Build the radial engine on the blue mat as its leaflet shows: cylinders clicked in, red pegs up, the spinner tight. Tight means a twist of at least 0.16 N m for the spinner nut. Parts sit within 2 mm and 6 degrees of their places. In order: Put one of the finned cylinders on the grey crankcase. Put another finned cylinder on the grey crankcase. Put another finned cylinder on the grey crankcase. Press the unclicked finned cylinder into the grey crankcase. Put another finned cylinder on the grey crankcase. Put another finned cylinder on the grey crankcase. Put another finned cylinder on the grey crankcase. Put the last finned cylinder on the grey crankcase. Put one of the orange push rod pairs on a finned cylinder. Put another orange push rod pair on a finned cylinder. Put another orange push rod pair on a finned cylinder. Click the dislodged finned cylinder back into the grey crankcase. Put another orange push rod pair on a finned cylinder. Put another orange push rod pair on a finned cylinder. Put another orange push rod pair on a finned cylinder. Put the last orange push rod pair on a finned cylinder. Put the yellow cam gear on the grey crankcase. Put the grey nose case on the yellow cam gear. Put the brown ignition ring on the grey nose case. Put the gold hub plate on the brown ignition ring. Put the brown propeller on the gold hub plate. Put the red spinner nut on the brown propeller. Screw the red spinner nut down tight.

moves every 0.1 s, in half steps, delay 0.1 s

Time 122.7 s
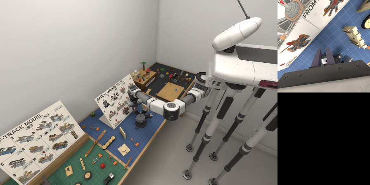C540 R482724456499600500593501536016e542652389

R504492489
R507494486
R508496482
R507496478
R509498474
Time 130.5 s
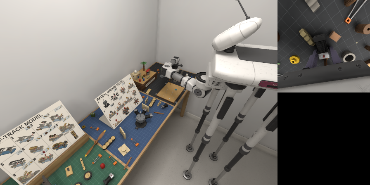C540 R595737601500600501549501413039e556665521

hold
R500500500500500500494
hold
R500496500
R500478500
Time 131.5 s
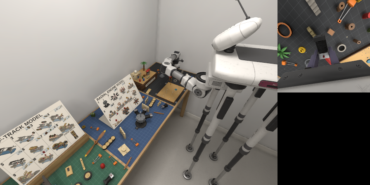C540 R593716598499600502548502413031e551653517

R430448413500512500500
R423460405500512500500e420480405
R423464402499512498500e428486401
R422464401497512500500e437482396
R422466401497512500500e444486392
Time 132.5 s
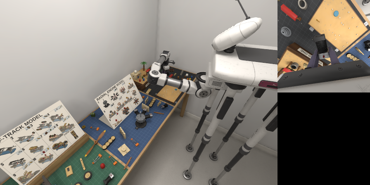C540 R552696546500600501527501404031e521644460

R421482399498512501500
R421486399500512500500
R421490399499512498500
R421494399497512500500
R422500398498514501500
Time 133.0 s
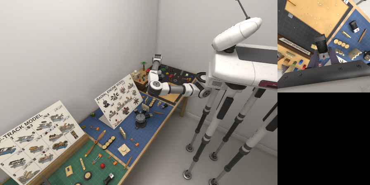C540 R531693518500600500516501401031e522646428

R422506398500512500500
R421510399500512500500
R422514401498512501500
R423520402498512501500
R423524402500512500500
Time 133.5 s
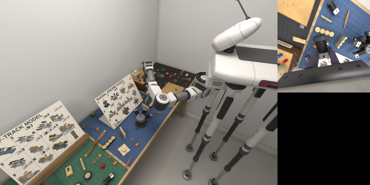C540 R510696491499600500504500400031e531652403

R422528401500512500500
R423530402498512501500
R425532404498512501500
R425532404500512500500
R423532402500512500500
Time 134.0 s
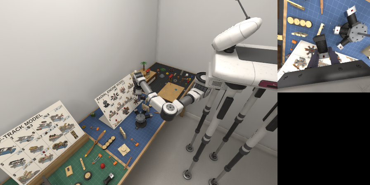C540 R489704464500600500493500400031e540658390

R423532402498512501500
R423532405500512503500e512520484
R427536410500512503500
R447554432500510500500
R467566459
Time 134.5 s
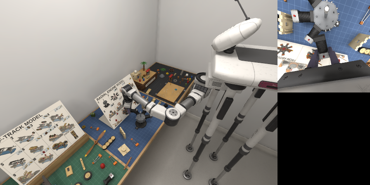C540 R469716438500600500482500402031e543664386

R486558483498502501500
R495538497
R500518503
hold
hold
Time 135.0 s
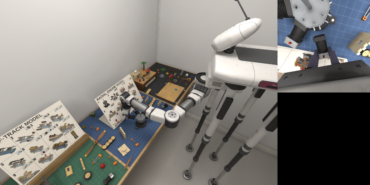C540 R468724437499600500481499402031e543668386

R500500500
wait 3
R506498498500500503500
R510498496500498503500
R513498497
R513500499
R511500498
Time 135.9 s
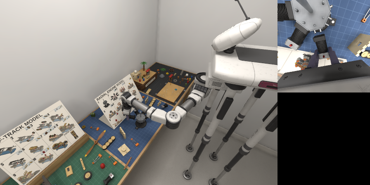C540 R470723436498600499482499402031e545668384

R513500497
R513500497
R511500498
R513500497
R513500497
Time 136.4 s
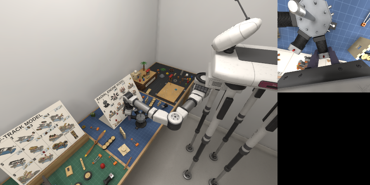C540 R473723436497600500482499402031e548668382

R517500496
R522500494499500498500
R526502493
R530498492
hold
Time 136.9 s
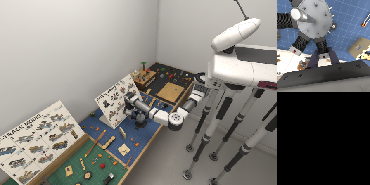C540 R474723436495600499481499402032e549668381

hold
hold
hold
R515500495
R509500498
R503500500
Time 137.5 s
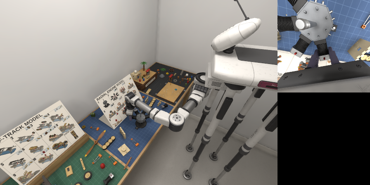C540 R475723435496600500482499402031e549668381

R498500501
hold
R497500500
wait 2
R500500500500500500500
hold
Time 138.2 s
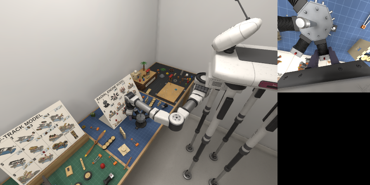C540 R475723435497600499482499402031e549668381

hold
hold
R498500501500500500511
hold
hold
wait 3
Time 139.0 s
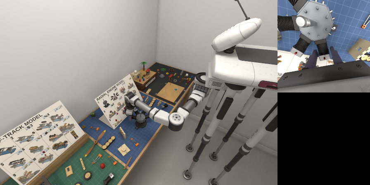C540 R475723436497600499482499402042e549668381

R500494500
R497476500499500498500
R497450500
R497418500
R499394498
R500382497502500499500
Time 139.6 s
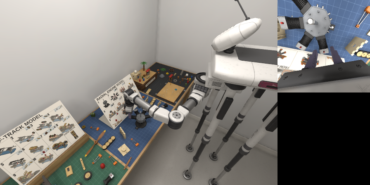C540 R474710436497600499482498402042e548659382

R500386497500500497500
R500400500e502424511
R500420500e501434513
R500446500e504460507
R500470500e500482506
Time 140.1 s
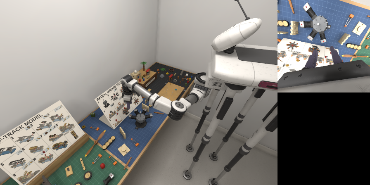C540 R474683435498600499482499402042e548643385

hold
hold
R500500500
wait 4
R502502499
hold
hold
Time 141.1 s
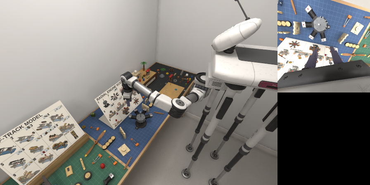C540 R475681435498600499482499402042e548642385

hold
B500499498
B502495489
B505489475
B508483460
R500500506 B510477448
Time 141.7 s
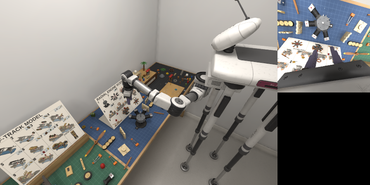C540 R475681448498600499477499403042e545642397

B511473439
B512470433
B512469430
B512470432
B511473437
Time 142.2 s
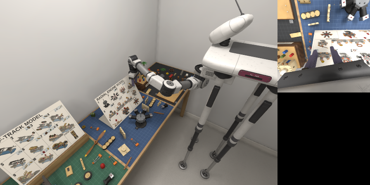C540 R487681510498600499454499411042e542642445

B510476444
B508480455
B506486468
B503493483
hold
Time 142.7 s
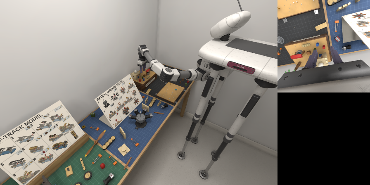C540 R505681551498600500440498420042e547642474

hold
hold
hold
hold
R496492498500486500524
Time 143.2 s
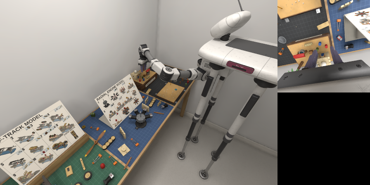C540 R504681551498600500440499420042e547642473

R492482499499466497500
R486466498497440497500
R480456496498420495500
R478450495499408493500
R477452497499404493500
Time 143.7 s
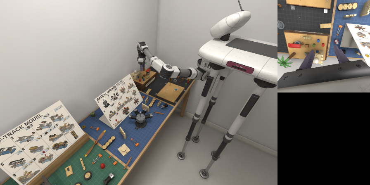C540 R501673551501600499486500401066e547636478

R475464498500402494500
R472478499502402494500
R472494499504402495500
R470508499504402495500
R468522498506404496500
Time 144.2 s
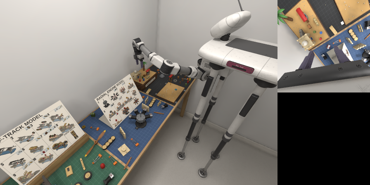C540 R494666550505600506570501429066e548632481

R468536500505404498500
R468546500506402500500
R466550499506402500500
R464550498508402501500
R464550498507402503500
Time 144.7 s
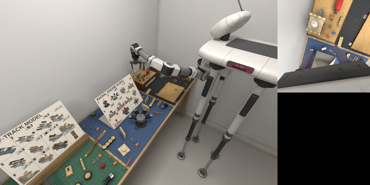C540 R484678550495599516598502521066e548635476

R463550496507402505500
R463550496506402507500
R464552494506402507500
R464552494503402508500
R464552492503402508500
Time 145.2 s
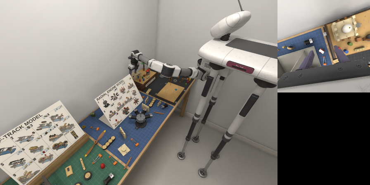C540 R474691548478597511551502586066e548635476

R464550492503402510500
R466550488501402509500
R468550489499402508500
R470552490497400507500
R472552489494404508500
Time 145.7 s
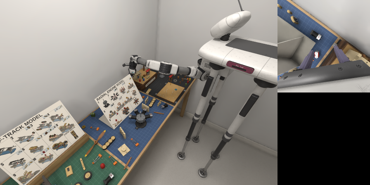C540 R465704545471595488463500593066e544638491

R477550488495420507500
R481544488496438505500
R487536490497464503500
R492530492
R498516495
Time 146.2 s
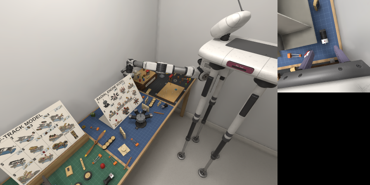C540 R459717542479593471418500558066e541647504

R499504497
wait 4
R500500500
hold
hold
R500500500500500500494
hold
hold
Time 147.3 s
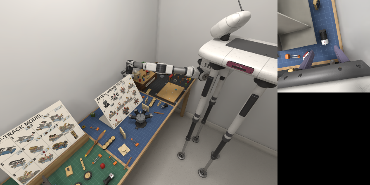C540 R459717542479593471419499558060e541648503

R500500500500500500494
hold
R500500500500500500494
hold
R500500500500500500496
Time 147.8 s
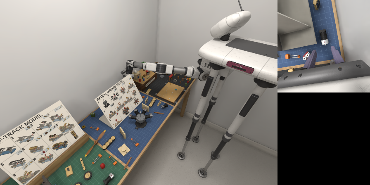C540 R459717542479593471419499558044e541648503

R496508500502500501500
R487520499
R482538492502500501500
R482558486
R483562482
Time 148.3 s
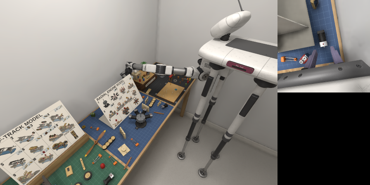C540 R455727540478594472419498558044e540653505

R489552485
R491538490
R495528491
R496520494
hold
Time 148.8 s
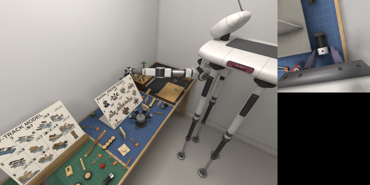C540 R453735538478594472419498558044e540660506

hold
hold
R500500500500500500494
hold
hold
hold
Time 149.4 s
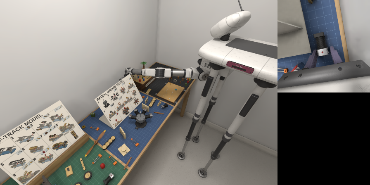C540 R453735538478594472419498558038e540660506

R500500500500500500494
hold
R500500500500500500494
hold
hold
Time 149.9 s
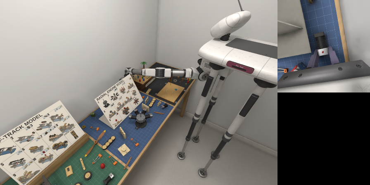C540 R453735538478594472419498558031e540660506

R500500500500500500504
R503490503
R507470509
R512438518
R519406527
R535388530503500499500
R556388527507500494500
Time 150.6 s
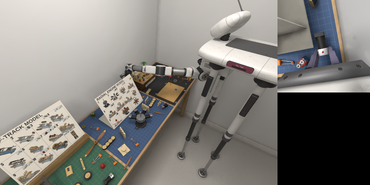C540 R457720542478594473419498558031e541648503

R577400523510500491500
R594412524513500490500
R609432525513500490500e522446436
R620454528513500488500e517476431
R627470528513500488500e512498434
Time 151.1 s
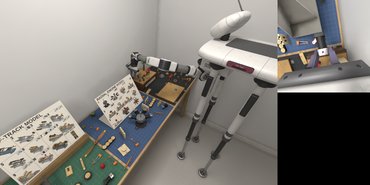C540 R482697549484597482419497559031e546632487

R629478527513500488500e515496443
R629482527513500490500e510510450
R629484529513500490500e506516459
R622486529513500490500e507510466
R611488524511500489500
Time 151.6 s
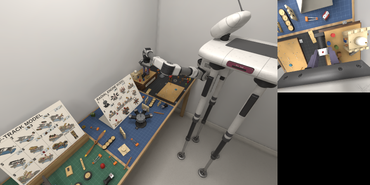C540 R519692558493600495419497559031e549633474

R589490519510500491500
R559494514507500494500
R531496508
R511498505
R503500503501500498500
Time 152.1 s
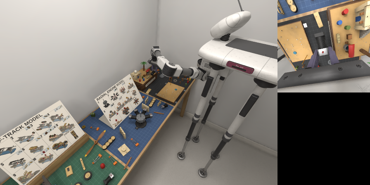C540 R534690561497600500419498559031e551632472

hold
hold
B500501501
B500503503
B499506505
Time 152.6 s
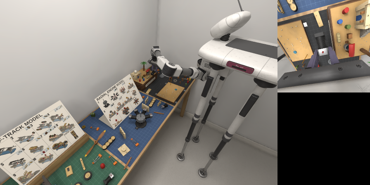C540 R533690561498600500419498558031e550632471

R499500497 B499510507
B499513510
B499516512
B499519515
B499522517
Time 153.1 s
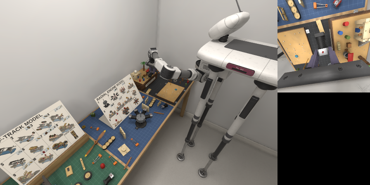C540 R524690549498600500417498555031e544632461

B498525519
B498528521
B498530523
B498532525
B497535527
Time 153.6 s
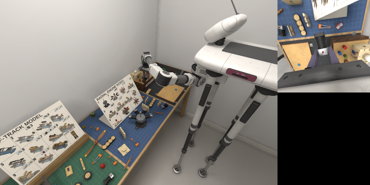C540 R504690523498600500412498547031e534632439

B497537529
B497538530
B497540531
B496542532
B496543534
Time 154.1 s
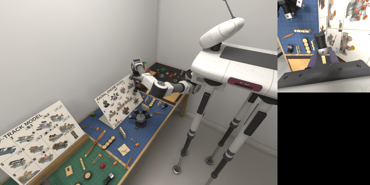C540 R485690490498600500407498538031e523632408

B496543534
B497544534
B496545535
B496545536
B496545535
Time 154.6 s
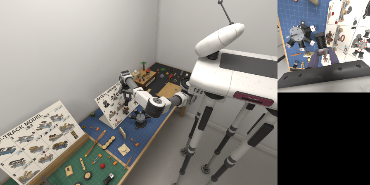C540 R466690447498600500403498525031e515632370

B496545535
B496545534
B497544534
B497542533
B497541532
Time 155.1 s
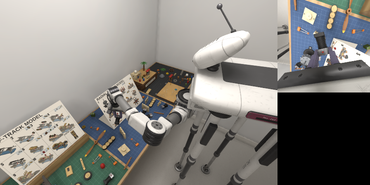C540 R453690403498600499401498512031e511632333

B496540531
B497539530
B497537529
B497534527
B497532525
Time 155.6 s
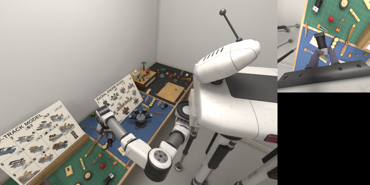C540 R447690360498600499400498500031e512632300

B498530523
B498528521
B499525519
B499522517
B499519515
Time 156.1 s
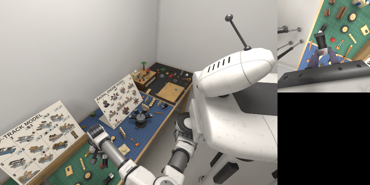C540 R445690336498600499400498493031e515632278

B499516513
B499512510
B499509507
B499506505
B500503503
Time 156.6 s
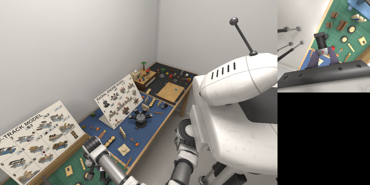C540 R445690323498600499401498490031e517632268

hold
hold
hold
hold
R503504512498516501500
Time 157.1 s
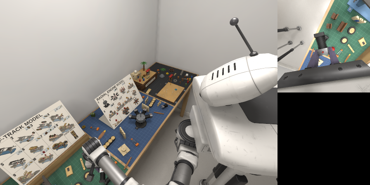C540 R445690323498600499400498491031e517632268

R508508525496536500500
R513512545494560501500
R516516561492582502500
R519520571491596504500
R518522574492598506500
